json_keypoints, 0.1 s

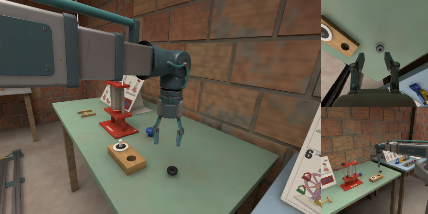R 440 -415 108, 0 1 -100, -10 -100 -1, 54. Base. Camera 1 -374 353, 95 -3 -30, -2 -100 5
{"arm": {"points": [439.7, -416.0, 227.7, 443.7, -378.6, 107.9, 436.5, -452.1, 107.5]}, "base": [0.0, 0.0, 0.000]}

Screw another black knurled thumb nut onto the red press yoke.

{"arm": {"points": [417.7, -432.9, 193.4, 412.3, -396.7, 73.3, 422.9, -469.8, 73.5]}, "base": [0.1, 0.2, 0.000]}
